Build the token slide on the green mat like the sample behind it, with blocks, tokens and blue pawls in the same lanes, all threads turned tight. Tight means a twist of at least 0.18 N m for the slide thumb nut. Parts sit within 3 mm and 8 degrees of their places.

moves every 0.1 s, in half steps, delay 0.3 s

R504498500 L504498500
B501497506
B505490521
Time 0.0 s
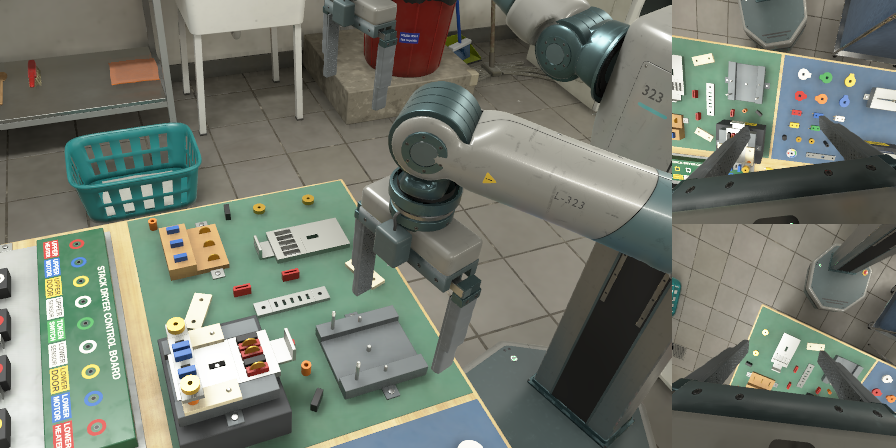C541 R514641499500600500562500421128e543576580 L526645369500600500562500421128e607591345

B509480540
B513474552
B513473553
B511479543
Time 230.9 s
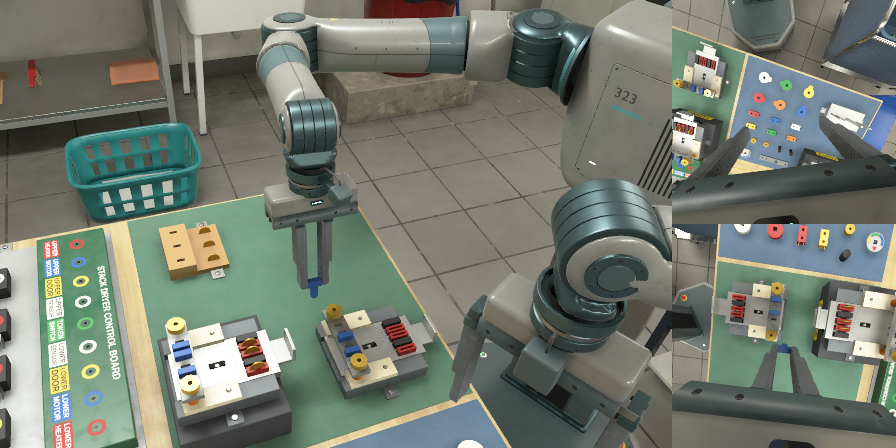C541 R502683419505599486407500464023e486627512 L553645335500600500575500434128e637591331

R514530493
R507520498
R504510501
hold
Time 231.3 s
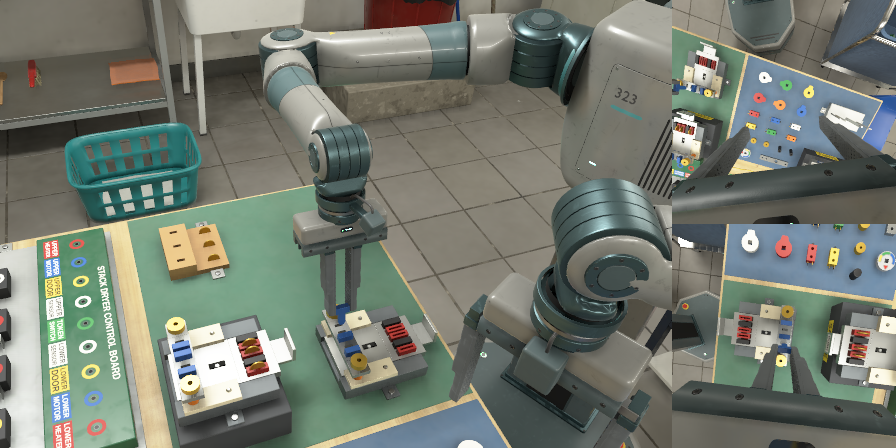C541 R512689412506599485407500464023e486631504 L553645335500600500575500434128e637591331

R502500501
hold
hold
hold
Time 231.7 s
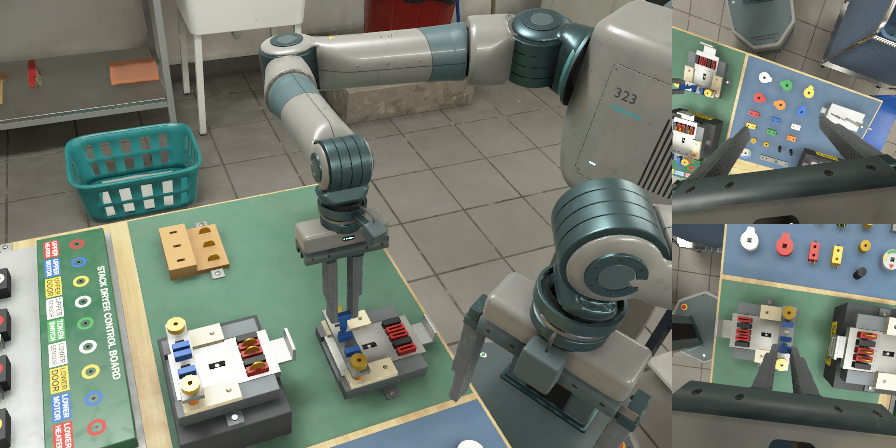C541 R512692411506599484407500464023e487632504 L553645335500600500575500434128e637591331

hold
R501502503
R501506503
R500508504
R501506503498500499500
R501502503
R500500504500500500500
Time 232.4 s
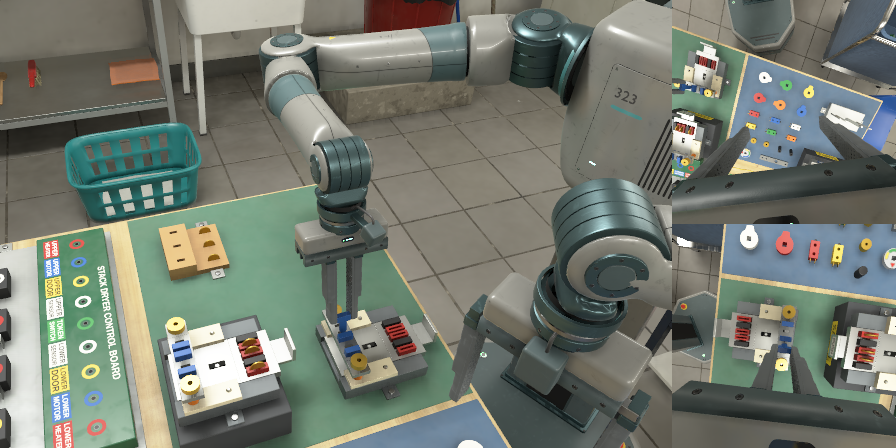C541 R512693411506599484407500464023e487633504 L553645335500600500575500434128e637591331

R501500503507500503500
R502502501517500507500
R505502498522500509500
R506502496524500510500
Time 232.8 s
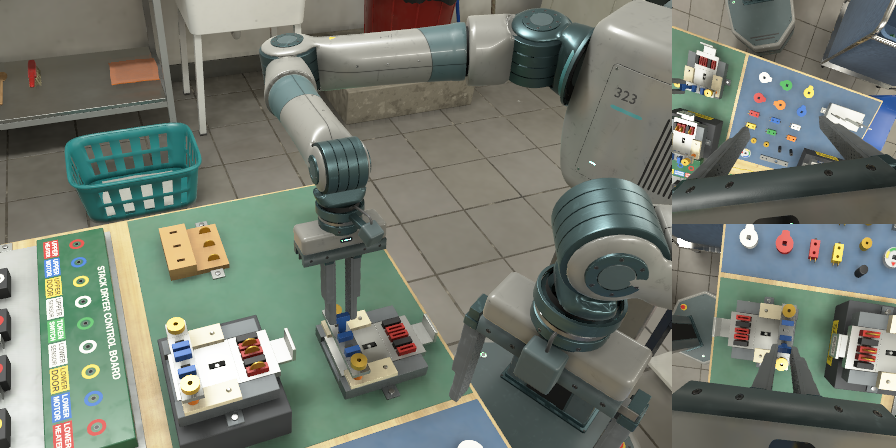C541 R512694412507598484407500464023e487633505 L553645335500600500575500434128e637591331

R504500495520500508500
R504502495
R503504497
R504508500501500503500
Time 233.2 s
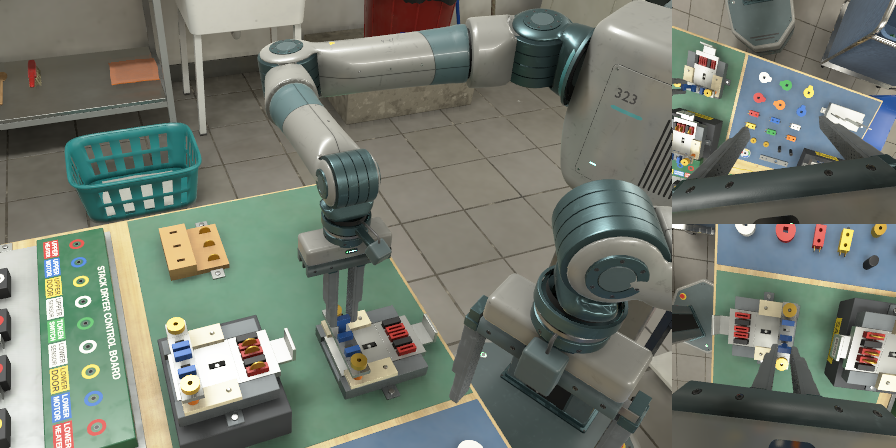C541 R512695411502600496407501464023e487632497 L553645335500600500575500434128e637591331

R502510501
R502512501
R502512501
R504512501
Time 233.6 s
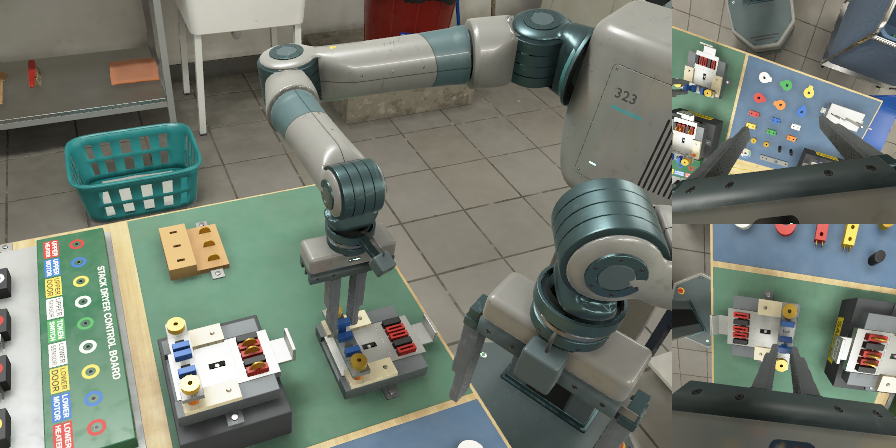C541 R512696411500600500407500464023e487632492 L553645335500600500575500433128e637591331

R502510501
R502510501
R502508501
hold
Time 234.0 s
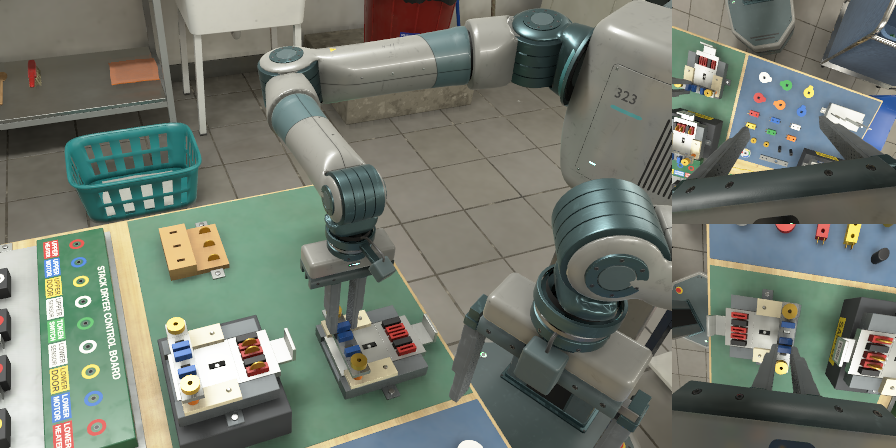C541 R512698411500600500407500464023e487633492 L553645335500600500575500434128e637591331

hold
hold
R504498500500500500510
R503498499500500500509
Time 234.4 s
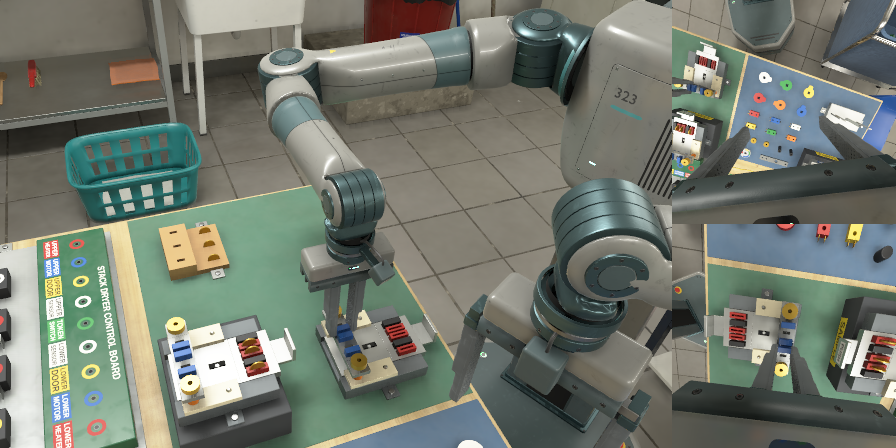C541 R512700411500600500407500464023e488634493 L553645335500600500575500434128e637591331

R503496499
R502474501
R498450506500504500500
R473436526500522500500
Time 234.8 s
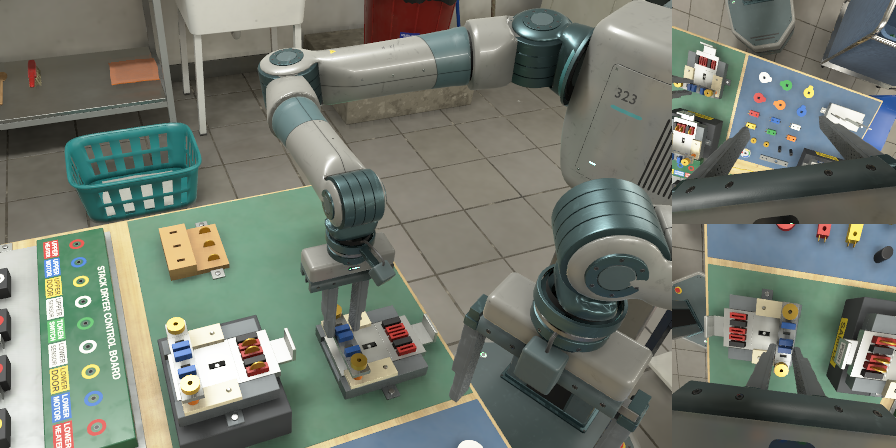C541 R512700411500600500407500464032e488634492 L553645335500600500575500434128e637591331

R443442553500546500500
R411470577500568500500e494478592
R394498594500582500500e498486603
R383518600500588500500
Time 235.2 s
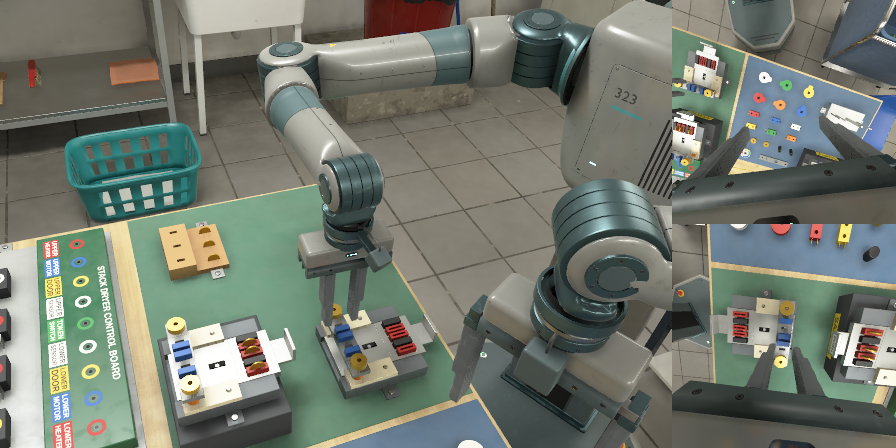C541 R510692413500600500405500470032e487631493 L553645335500600500575500434128e637591331

R381526604500590500500
R382528602500590500500
R382526602502592501500
R383526600502590501500
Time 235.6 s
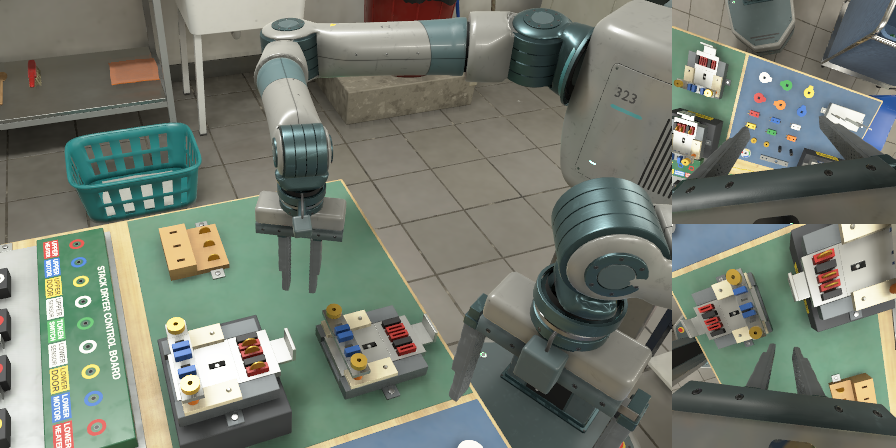C541 R495691425500600500400500509032e486628510 L553645335500600500575500434128e637591331

R385526601501590503500
R392526593501582503500
R404528585501574503500
R425526565499558502500
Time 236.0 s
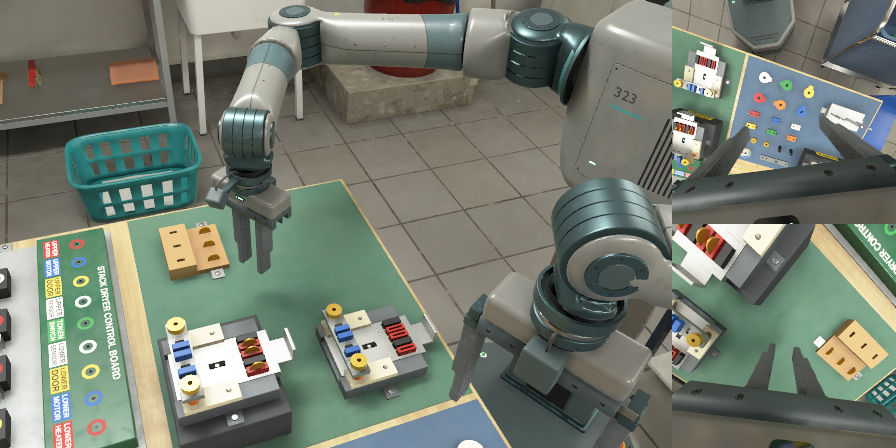C541 R474696442501600500419501558032e489629526 L553645335500600500575500434128e637591331

R446524550499544502500
R469520529499526502500
R483512515501514503500
R493506506
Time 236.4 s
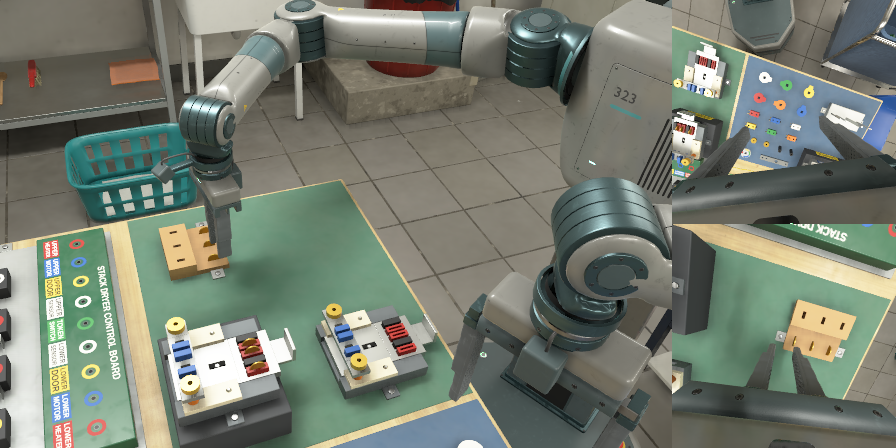C541 R457701457501600500452500588032e491630535 L553645335500600500575500434128e637591331

hold
hold
R504498501500500500500
hold
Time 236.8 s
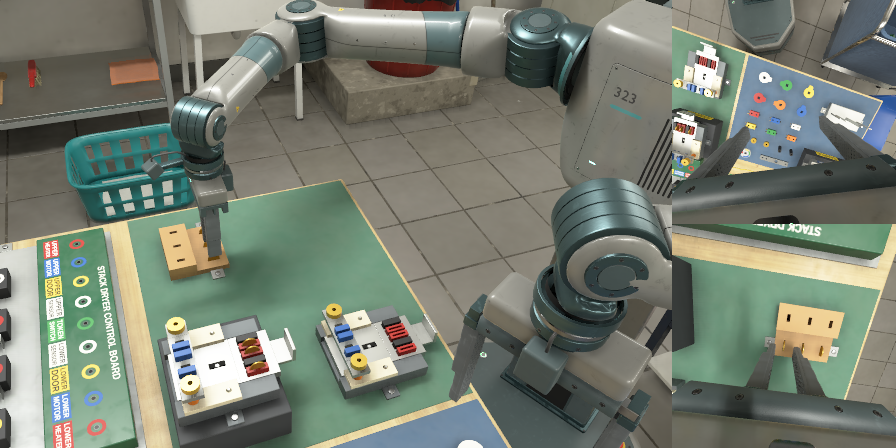C541 R452704460500600500463500593032e491630536 L553645335500600500575500434128e637591331

hold
R503510499500500500478e497502490
R503524497e496502488
R505536498e498510488
R504536500e498514488
R504524501e499514491
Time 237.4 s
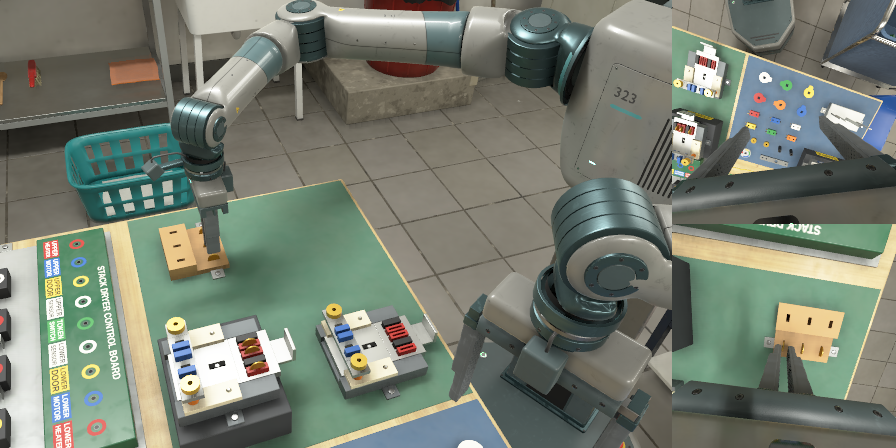C541 R452706460500600500463500593010e491630536 L553645335500600500575500434128e637591331

Re500506496
R503500499
hold
hold
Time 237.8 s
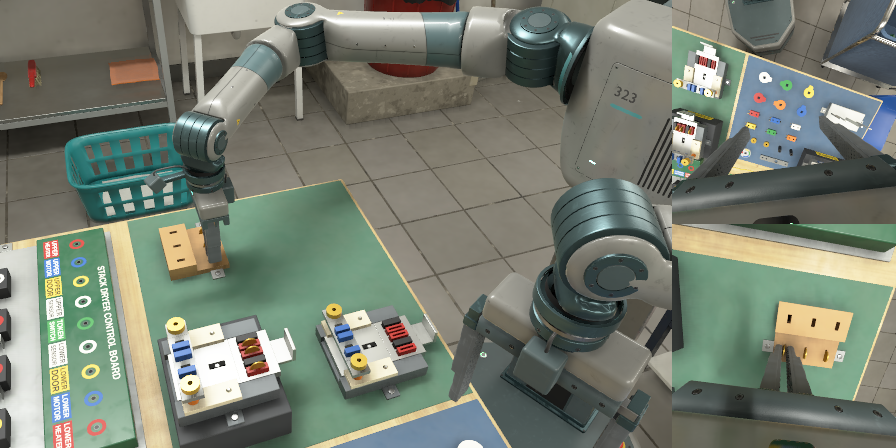C541 R452711460500600500463500593010e491632536 L553645335500600500575500434128e637591331

hold
R502498501500500500490
hold
hold
hold
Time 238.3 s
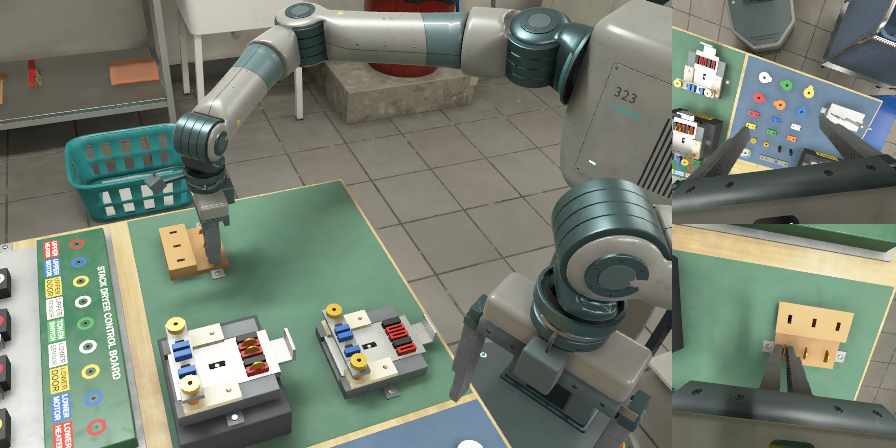C541 R452711460500600500463500593010e491632536 L553645335500600500575500434128e637591331

R504484500
R504458500
R522434489
R552420471498500499500
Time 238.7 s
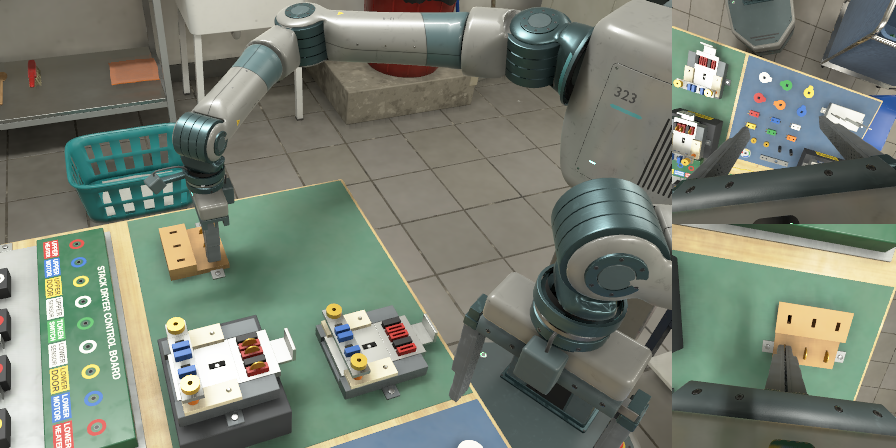C541 R452711460500600500463500593001e491632536 L553645335500600500575500434128e637591331

R590430447496500499500
R618450431494500498500
R637472421493500497500
R643484417493500497500e489506461
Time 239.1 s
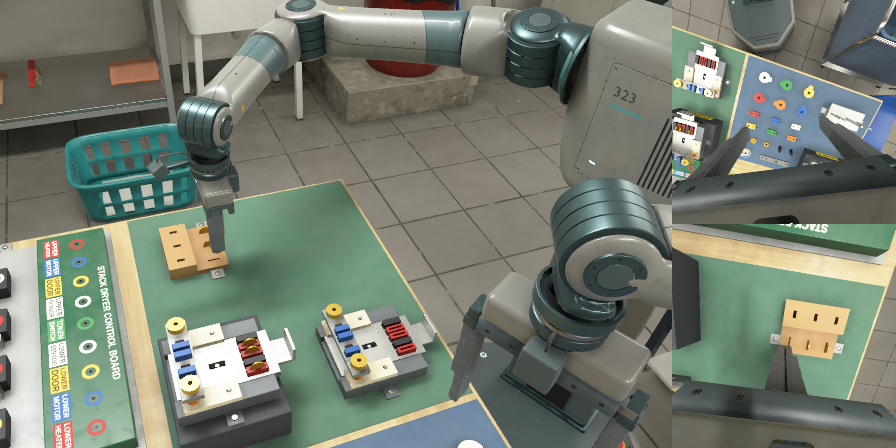C541 R457702458500600499463501593001e491629536 L553645335500600500575500434128e637591331

R645488416491500494500e488508450
R645488416491500494500e486512437
R646488414491500494500e486514428
R645488416493500497500
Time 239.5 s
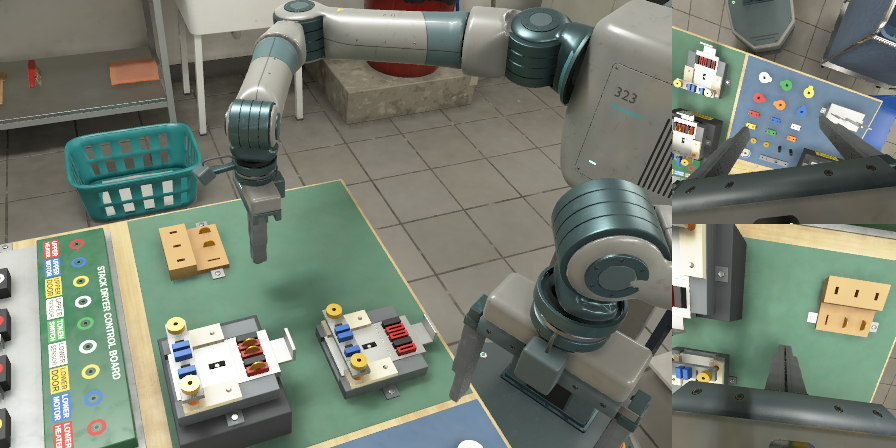C541 R478697445501600496463504593001e490629533 L553645335500600500575500434128e637591331

R645488416493500497500
R645488416491500494500
R643490417491500494500
R639494420491500494500e500522386
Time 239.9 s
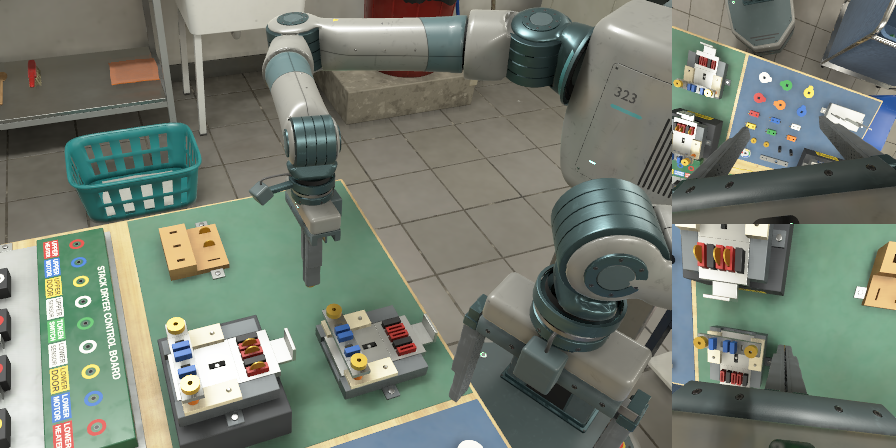C541 R502695431503600491463509593001e488631523 L553645335500600500575500434128e637591331

R626504427e503522389
R608516440494500498500
R582530455494500498500
R557538471
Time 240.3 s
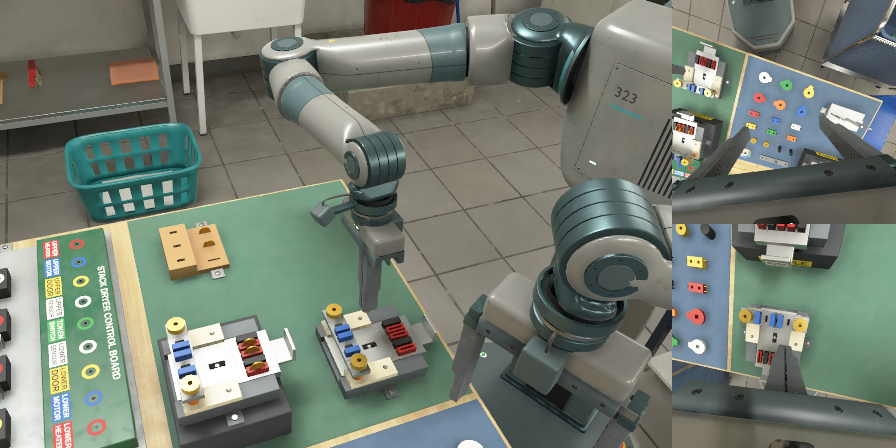C541 R525694417505599487464514592001e487635505 L553645335500600500575500434128e637591331

R533536483
R516530493
R505520498
hold
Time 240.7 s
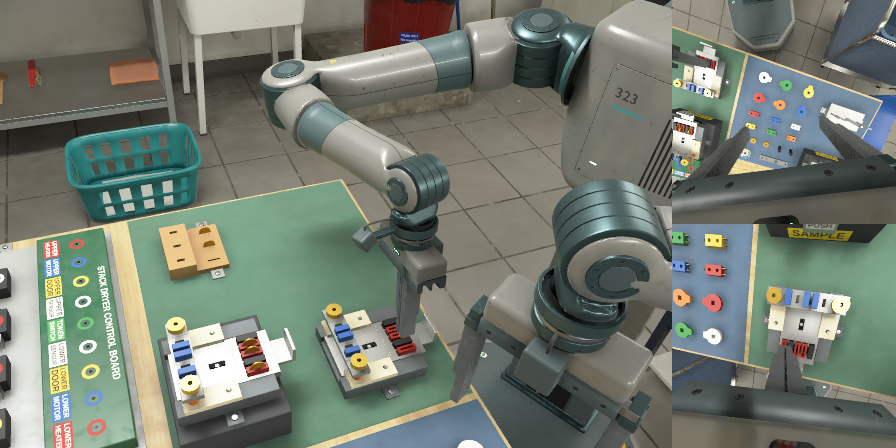C541 R538699409506599484464517592001e489639492 L553645335500600500575500434128e637591331

R502504501
hold
hold
hold
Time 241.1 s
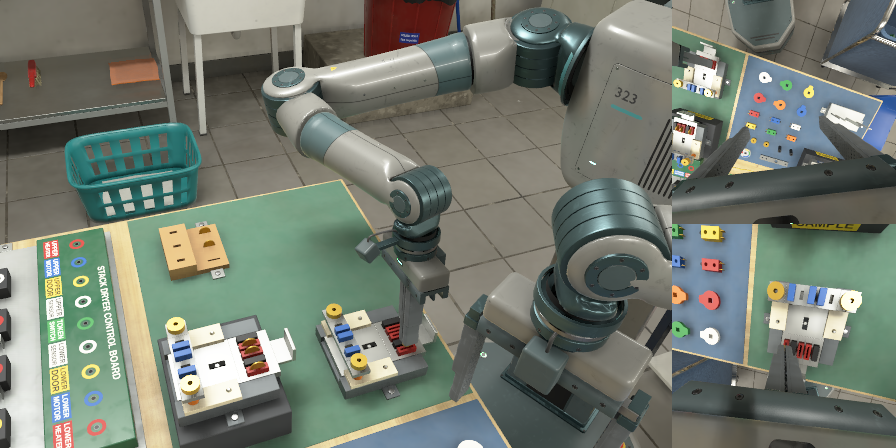C541 R540703409506599484464517592001e489642490 L553645335500600500575500434128e637591331

hold
hold
hold
R501498503
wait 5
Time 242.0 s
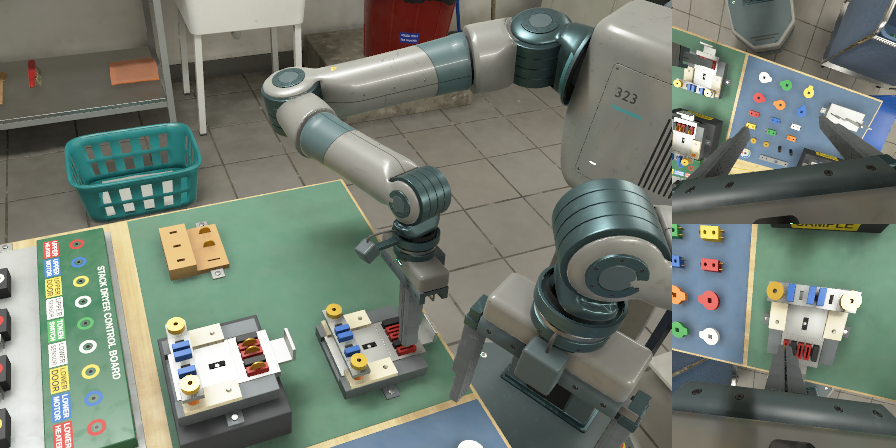C541 R539703409506599484464517592001e489642491 L553645335500600500575500434128e637591331

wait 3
R502500501
R502504501
R502508501
R502508501
R502506501
R503502503
R502502505
